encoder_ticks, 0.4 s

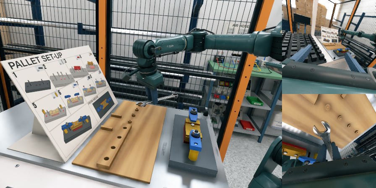R joints 73 72 -79 88 -93 104 9, 388 -465 100, -31 -5 -95, 13 -99 1, 18. L joints 18 35 22 103 -66 89 -47, 439 278 287, 31 -95 -7, -95 -31 3, 110. Torso joints 476. Base. Camera 751 78 376, -46 -81 -37, -88 46 8
2883,2869,1153,3055,993,3228,2150,18,2249,2441,2301,3223,1300,3059,1508,110,476,0,0,2048

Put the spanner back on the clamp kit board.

2858,2807,1194,2833,1082,3183,2504,10,2249,2441,2301,3223,1300,3059,1508,110,476,0,0,2048
